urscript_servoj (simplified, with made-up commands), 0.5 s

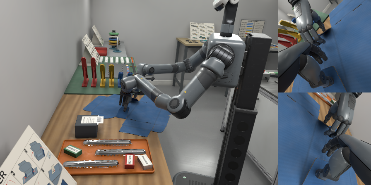R joints 28 37 -42 99 55 -58 -29, 572 -80 45, 15 -6 -99, 32 95 -1, 50, tips 17 14 124, 27 80 125, 6 80 125, -16 80 121. L joints 26 29 -36 96 52 -63 -36, 574 65 46, 14 5 -99, -28 96 1, 50, tips 17 -14 124, 27 -80 125, 6 -80 125, -16 -81 121. Torso joints 703. Base. Camera 173 1364 693, 22 -90 -37, -97 -26 5
right: servoj([0.4958, 0.6435, -0.7356, 1.7282, 0.9592, -1.0040, -0.5144])
right: rq_move(123)
right: set_thumb([0.017, 0.014, 0.124])
right: set_index([0.027, 0.080, 0.125])
right: set_middle([0.006, 0.080, 0.125])
right: set_ring([-0.016, 0.080, 0.121])
left: servoj([0.4615, 0.5100, -0.6337, 1.6835, 0.9146, -1.1067, -0.6239])
left: rq_move(123)
left: set_thumb([0.017, -0.014, 0.124])
left: set_index([0.027, -0.080, 0.125])
left: set_middle([0.006, -0.080, 0.125])
left: set_ring([-0.016, -0.081, 0.121])
set_torso([0.703])
set_base([0.000, 0.000, 0.0000])

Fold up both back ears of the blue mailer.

right: servoj([0.4756, 0.6124, -0.7444, 1.6768, 0.9721, -0.9343, -0.5581])
right: rq_move(124)
right: set_index([0.027, 0.081, 0.125])
left: servoj([0.4464, 0.4837, -0.6428, 1.6328, 0.9296, -1.0481, -0.6622])
left: rq_move(125)
left: set_thumb([0.017, -0.015, 0.124])
left: set_index([0.026, -0.080, 0.124])
left: set_ring([-0.016, -0.080, 0.121])
set_base([0.000, 0.000, -0.0003])
